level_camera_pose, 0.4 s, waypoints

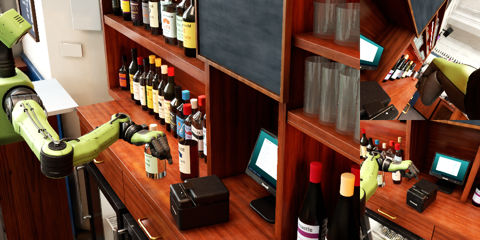R -63 771 1526, 49 71 -50, 50 -70 -50, 0, tips 21 44 80, 18 46 124, 6 43 74, -10 40 66. Camera 1004, -1 38 92, 100 4 0
R484693632549571450550430450000t500500500i500500500m500500500r500500500

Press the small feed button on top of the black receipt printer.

R482689632549571449549429449000i500502501r500501501
